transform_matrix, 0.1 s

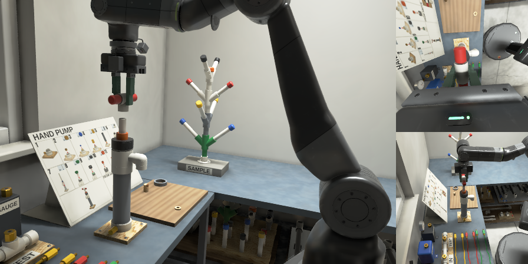R 602 198 385, 0 0 -100, -89 -46 1, 28. Base. Camera -146 614 476, 72 -67 -20, -67 -74 6
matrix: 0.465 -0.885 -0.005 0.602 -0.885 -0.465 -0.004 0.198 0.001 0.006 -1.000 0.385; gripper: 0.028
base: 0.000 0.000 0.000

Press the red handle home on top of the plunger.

matrix: 0.465 -0.885 -0.005 0.602 -0.885 -0.465 0.000 0.199 -0.002 0.004 -1.000 0.379; gripper: 0.001
